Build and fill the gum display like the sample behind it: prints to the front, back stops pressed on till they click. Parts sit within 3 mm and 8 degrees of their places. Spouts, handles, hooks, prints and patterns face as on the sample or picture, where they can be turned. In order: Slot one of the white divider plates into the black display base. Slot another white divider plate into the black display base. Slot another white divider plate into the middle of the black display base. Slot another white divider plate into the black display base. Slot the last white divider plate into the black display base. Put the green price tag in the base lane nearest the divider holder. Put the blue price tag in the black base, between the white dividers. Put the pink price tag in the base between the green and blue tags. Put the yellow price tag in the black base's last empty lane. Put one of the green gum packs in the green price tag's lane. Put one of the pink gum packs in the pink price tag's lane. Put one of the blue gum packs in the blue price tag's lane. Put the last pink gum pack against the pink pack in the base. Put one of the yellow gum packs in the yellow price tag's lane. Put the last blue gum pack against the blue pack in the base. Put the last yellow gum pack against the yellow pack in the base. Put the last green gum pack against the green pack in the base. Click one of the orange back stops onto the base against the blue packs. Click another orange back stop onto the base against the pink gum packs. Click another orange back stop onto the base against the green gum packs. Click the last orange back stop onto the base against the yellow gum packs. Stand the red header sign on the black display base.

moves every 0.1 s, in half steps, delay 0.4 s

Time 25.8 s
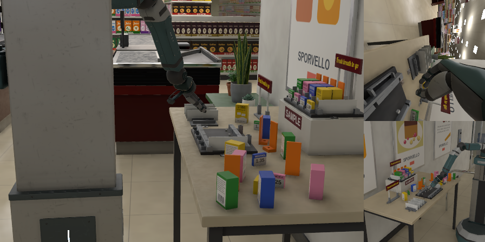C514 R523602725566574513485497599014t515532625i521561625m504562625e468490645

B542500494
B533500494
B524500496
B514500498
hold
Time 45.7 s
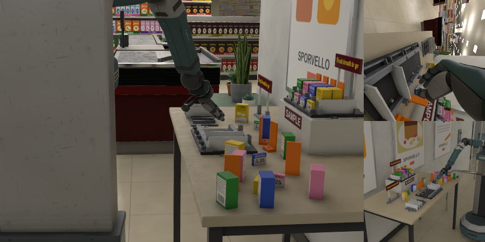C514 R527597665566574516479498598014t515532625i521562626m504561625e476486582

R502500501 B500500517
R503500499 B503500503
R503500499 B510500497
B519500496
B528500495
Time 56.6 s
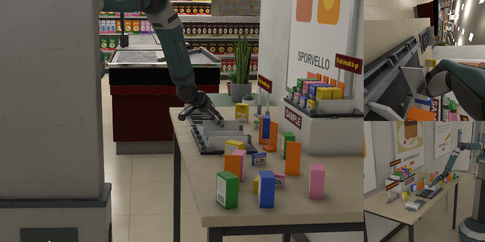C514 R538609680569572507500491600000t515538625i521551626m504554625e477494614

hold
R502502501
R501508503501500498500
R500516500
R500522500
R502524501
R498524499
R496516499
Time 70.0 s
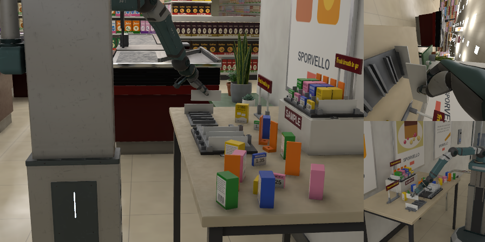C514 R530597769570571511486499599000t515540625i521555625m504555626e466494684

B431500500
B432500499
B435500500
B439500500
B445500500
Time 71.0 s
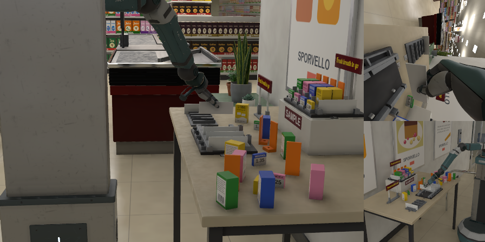C514 R536596703570571511486498599000t515540625i521555625m504555626e472494617

hold
hold
hold
hold
hold
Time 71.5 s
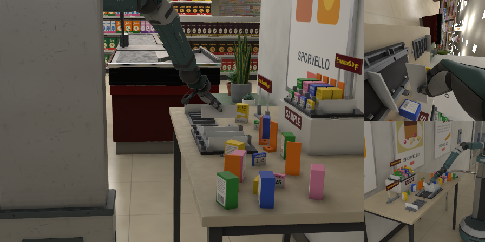C514 R537596691570571511486498599000t515540625i521555625m504554625e473494607

R500504514498500503500
R502514530497500505500
R502534530497500508500
R501550524
R500548514499500502500
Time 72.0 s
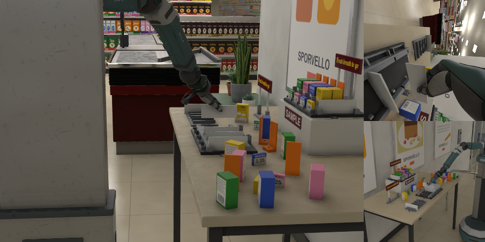C514 R537597692569571511486499599000t515540625i521555625m504554625e473495607

R499534504
R497518501500500500500
hold
hold
R500500500
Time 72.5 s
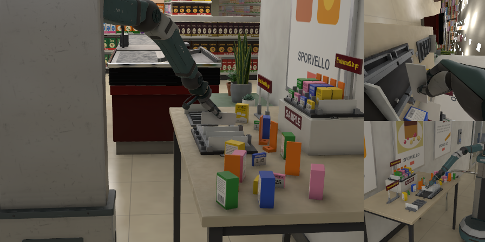C514 R538607698566574509486500599000t515540625i521555625m504554625e472510607

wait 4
R502504501
R502510501499500502500
R502518501
R500522500
R500526500
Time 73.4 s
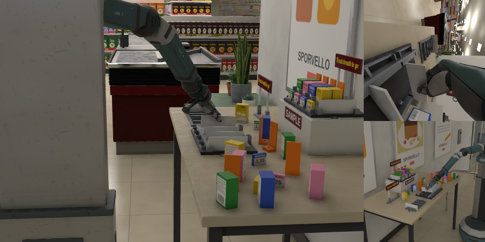C514 R538608698566574509486500599000t515540625i521555625m504554625e472512607

R500524500
R498514499
hold
R502500501
hold
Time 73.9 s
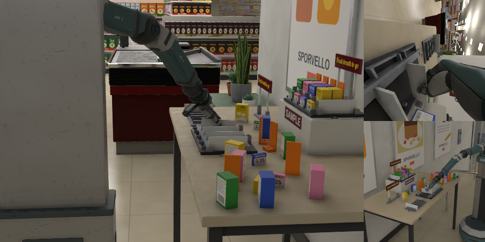C514 R538614698566575509486501599000t515540625i521555625m504554625e471519606

hold
hold
hold
R500500500
hold
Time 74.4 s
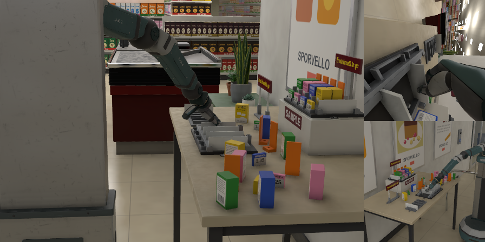C514 R538615698566575509486501599000t515540625i521555625m504554625e471520606

hold
Rt500504499i500498500m500499500
Rt499500500i500499500m500499500
Rt500498500i500502500m500502500
Rt500496500i500504500m500504500
Rt500492499i500508499m500508499
Rt500493499i500506500m500506500
Rt500496499i500502500m500503500
Rt500499500
R500492500i500499500
R500476500t500501500
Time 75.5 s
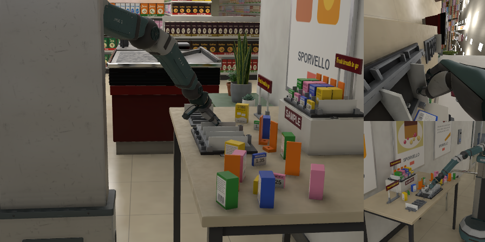C514 R538615698566575509486501599011t515534625i521560625m504560625e471520606

R498456496
R494442487
R486446471503502499500
R474466452504504501500
R471484447504504501500
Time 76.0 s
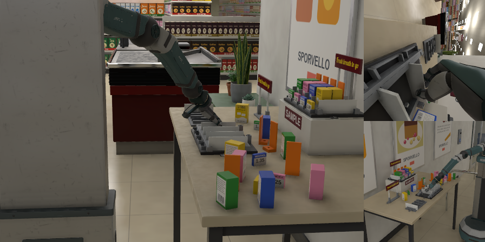C514 R538610698566575509486501599014t515532624i521561625m504561625e472513607

R477494456503502499500
R487500472
R496502488
hold
hold
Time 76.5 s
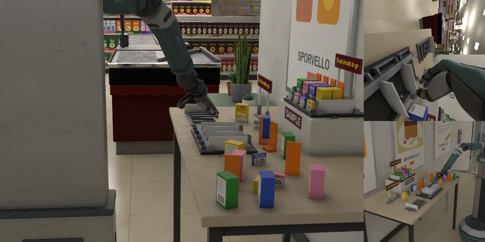C514 R532602688566574510488497599014t515532624i521561625m504561625e472493607

hold
hold
B505500500
B513500500
B524500500
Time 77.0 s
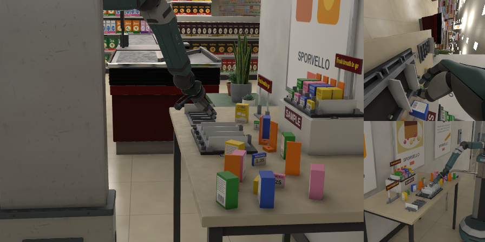C514 R531602686566574510488497599014t515532624i521561625m504561625e472492607

B533500500
B542500500
B549500500
B556500499
B561500499
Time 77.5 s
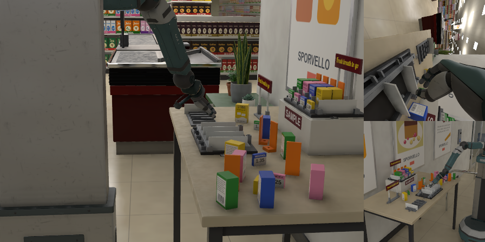C514 R531602692566574510488497599014t515532624i521561625m504561625e471492616

B566500500
B569500500
B571500500
B571500499
B569500499
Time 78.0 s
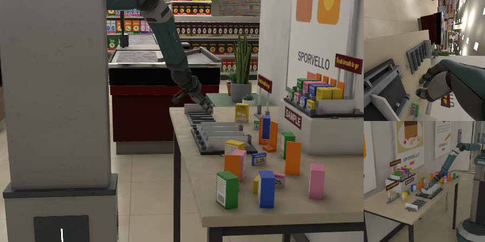C514 R528602725566574510488497599014t515532624i521561625m504561625e469492646

B567500499
B563500500
B557500500
B550500500
B543500500
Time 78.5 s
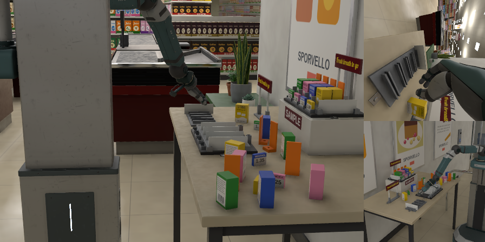C514 R525602758566574510488497599014t515532624i521561625m504561625e466492683

B535500500
B526500500
B516500500
B507500500
hold
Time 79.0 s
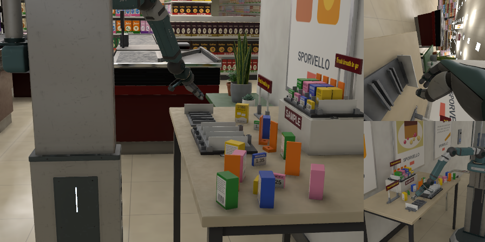C514 R523602787566574510488497599014t515532624i521561625m504561625e464492708

hold
hold
hold
R496512502
R492522504502500501500
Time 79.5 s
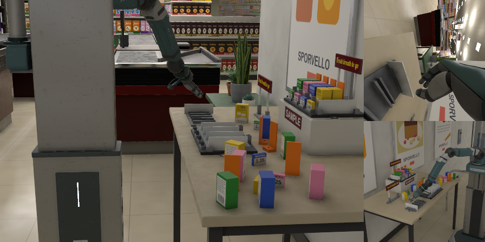C514 R523602791566574510488497599014t515532624i521561625m504561625e463492712

R495518504
hold
R500500500
hold
hold
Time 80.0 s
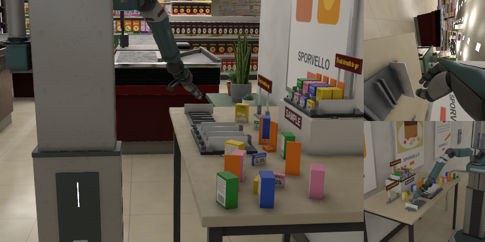C514 R522605791566574510488497599014t515532624i521561625m504561625e463495713

hold
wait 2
R499514502
R501528503
R501536503
R500534500
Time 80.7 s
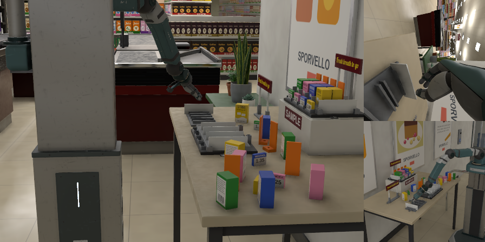C514 R522605792566574510488497599014t515532624i521561625m504561625e463495713

R498532499
R500528500
R500516500
hold
hold
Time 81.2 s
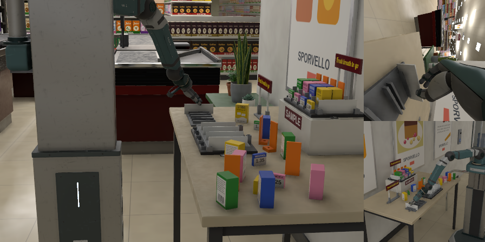C514 R522612792566575510488497599014t515532624i521561625m504561625e463503713

Rt500504500i500495500m501496500
R499500502
Rt500504500i500495500m500495500
Rt500504500i500494500m500495500
Rt500504500i500494500m500496500
Rt500504500m500495500
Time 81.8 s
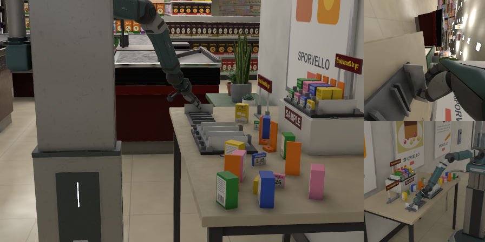C514 R522615792566574510488496599009t515535624i521558626m504559625e463505713

Rt500501500i500498499m500500499
Rt501505498i499496498m500499499
Rt501507497i499495498
Rt501508497i499494498m500498499
R500498500
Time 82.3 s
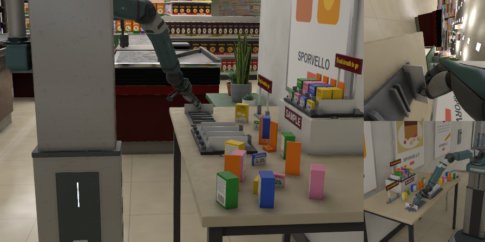C514 R522615792566574510488496599001t515537625i522553626m504554626e463505713

R500486500
R500472500m500498500
R500458500
R503448502
R510442514
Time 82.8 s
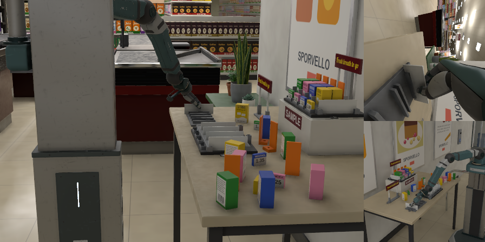C514 R522615792566575510488497599000t515538624i521553626m504554625e463504713

R516444523
R518462527
R517484525
R511496517
hold
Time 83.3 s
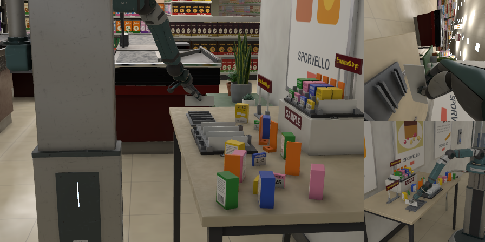C514 R523601795566574511488496599000t515538624i521553626m504554625e463494713

Rt500506498
hold
hold
B495500501
B485500503
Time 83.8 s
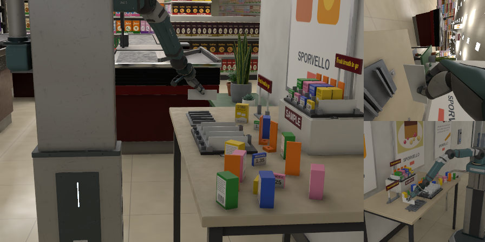C514 R526599798566575510488497599000t515538624i521553626m504554625e463496713

B474500505
B464500507
B455500509
B448499512
B441499513
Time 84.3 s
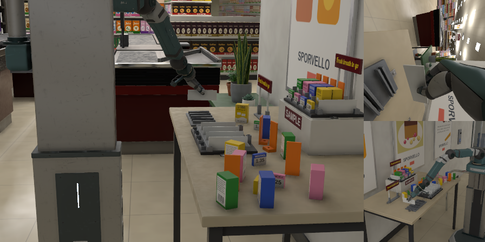C514 R525599794566575511488497599000t515538624i521552626m504554625e463496708

B436499512
B432499512
B430499514
B431499513
B434499512
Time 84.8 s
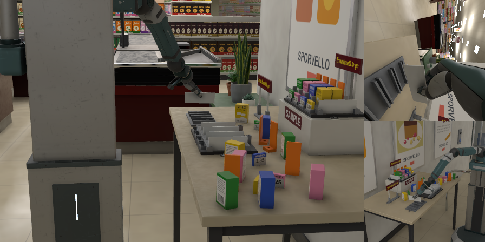C514 R521599773565574513484497599000t515538624i521552626m504554625e463496681

B437499512
B441499511
B449500510
B457500508
B466500507
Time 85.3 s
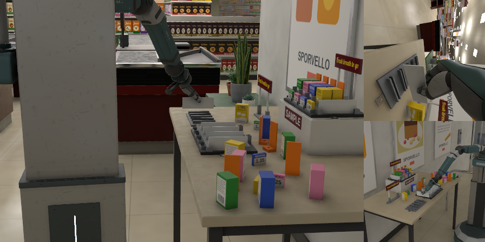C514 R518599741565574517479496598000t515538624i521552626m504554625e464496648

B476500506
B486500503
hold
hold
Ri500496498m500497498
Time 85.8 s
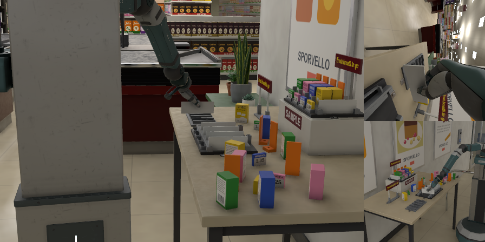C514 R517599721564574519476496597000t515538624i521552626m504554625e465496628

hold
hold
R516500498502502501500
R534502496503506499500
R554506491504510501500
